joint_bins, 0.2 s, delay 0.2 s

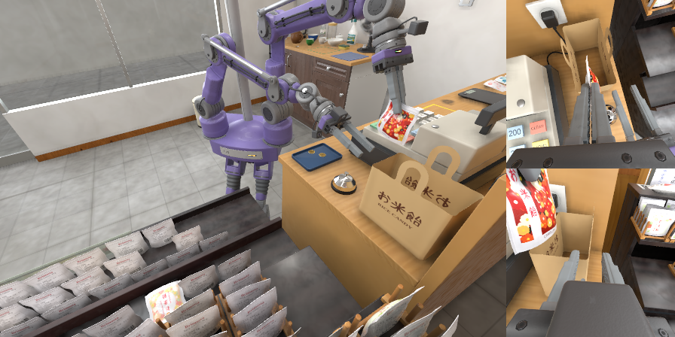R joints -64 31 105 -53 22 50, 387 514 357, 64 70 -31, 74 -67 0, 34. L joints 54 0 72 18 55 158, 344 576 459, 43 32 -85, 59 -81 0, 2. Torso joints 287. Camera 965 415 718, -74 -28 -61, -30 95 -7

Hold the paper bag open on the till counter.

128 128 128 128 128 128 108 128 128 128 128 128 128 16 128
